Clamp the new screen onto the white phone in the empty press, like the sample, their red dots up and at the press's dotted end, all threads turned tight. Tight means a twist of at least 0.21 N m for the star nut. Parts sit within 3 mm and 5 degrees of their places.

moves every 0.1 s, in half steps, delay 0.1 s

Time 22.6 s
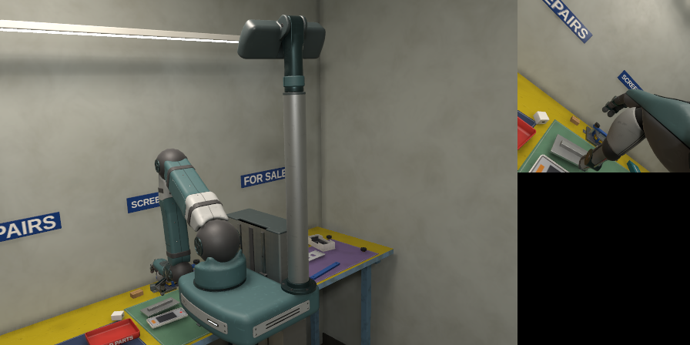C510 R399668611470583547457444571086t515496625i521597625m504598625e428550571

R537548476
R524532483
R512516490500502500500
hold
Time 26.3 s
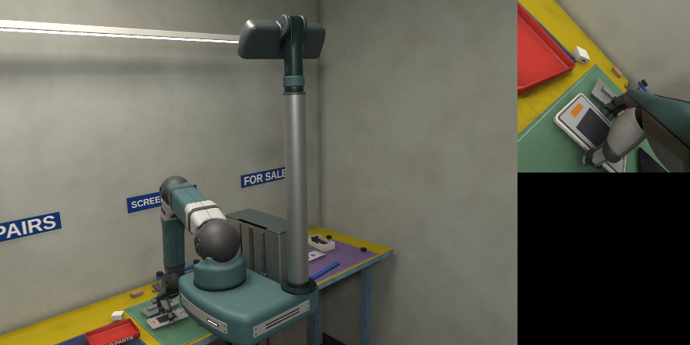C510 R399710626506600505443499582069t515502624i521587625m504585625e428573581

R500494500i500491500m500496499
R500484500t500516499i500490499m500493499
R500466500i499489499
R501448498
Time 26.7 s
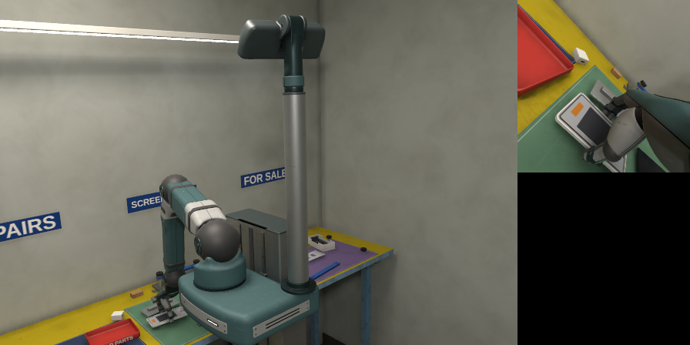C510 R399708626505600506443499582065t515505625i521585625m504586625e428572580

R500430500
R500416500
R500414500
R500428500
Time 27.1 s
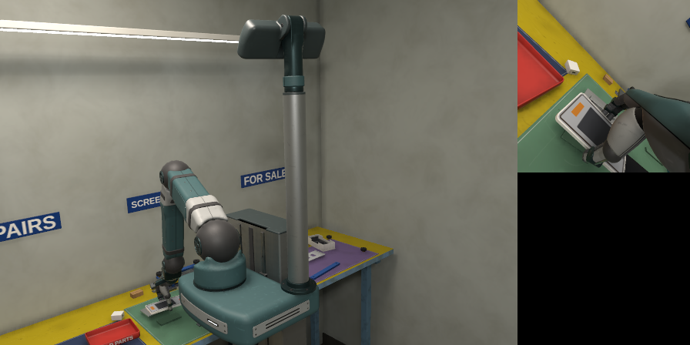C510 R399693626505600506443498582065t515505624i521585625m504585625e429560577

R500452500
R500476500
hold
hold
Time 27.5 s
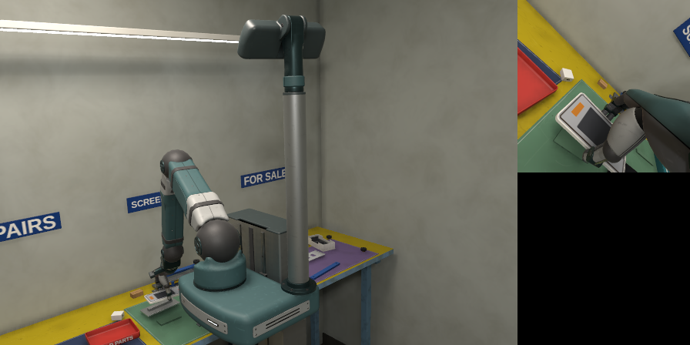C510 R399685626505600506443499582065t515505624i521585625m504585625e431551573

hold
B497500500
R500500500 B489500500
B476500500
B462500500
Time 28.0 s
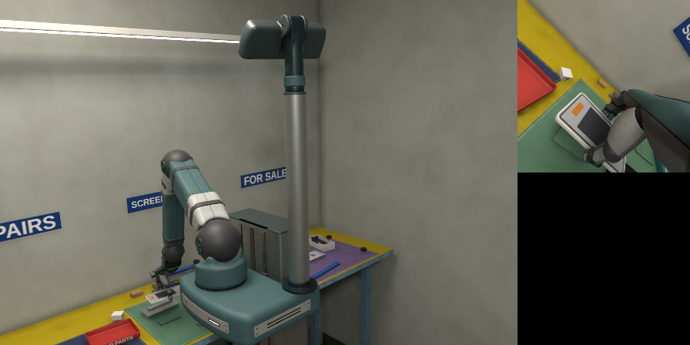C510 R401685628506600506443499582065t515505624i521585625m504585625e433551574

B450500499
B442500499
B436500500
B432500500
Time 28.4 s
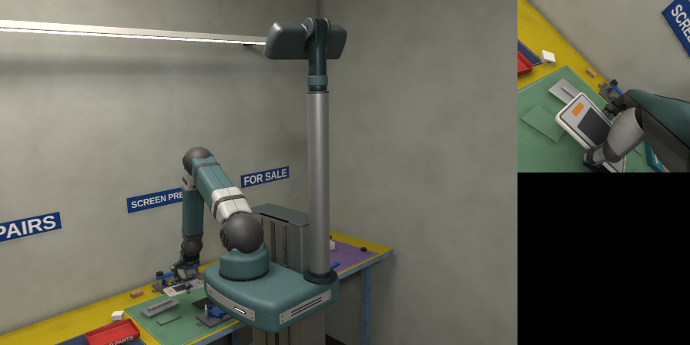C510 R417685641506600506443499582065t515505624i521585625m504585625e447551586

B431500500
B434500500
B440500500
B447500500
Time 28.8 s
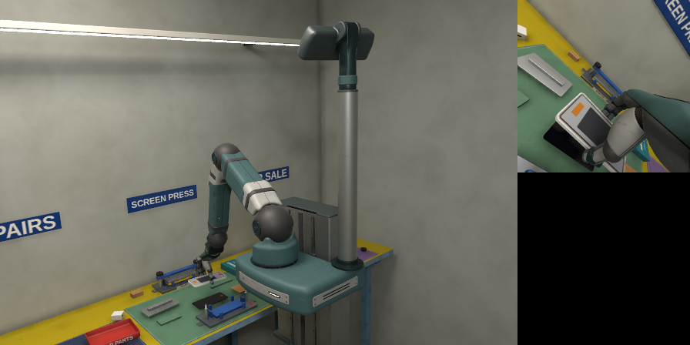C510 R438685659505600505443499582065t515505624i521585625m504585625e468551604

B457500500
B469500500
B483500500
hold
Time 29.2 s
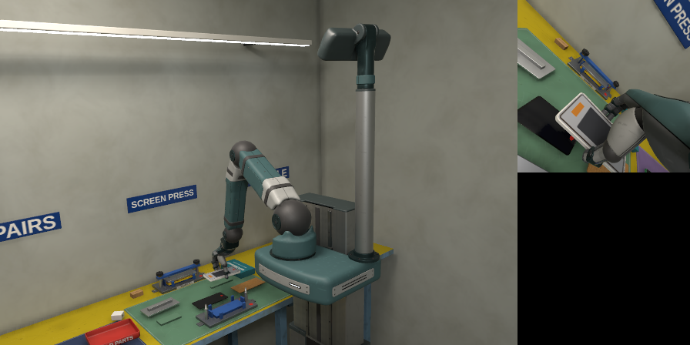C510 R450685669505600505443499582065t515505624i521585625m504585625e482551616

hold
hold
hold
hold
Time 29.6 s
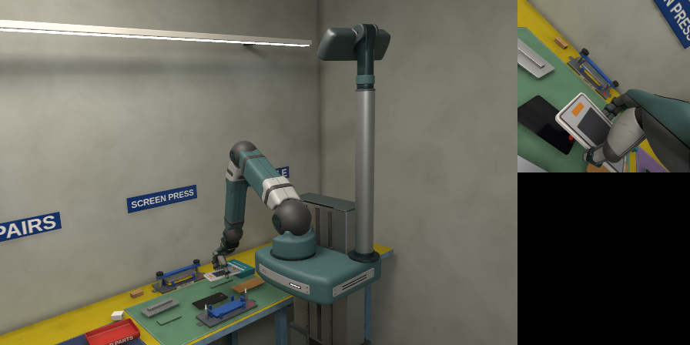C510 R451685670506600506443499582065t515505624i521585625m504585625e483551617

hold
hold
R503498477500498500500
R507500452500496500500
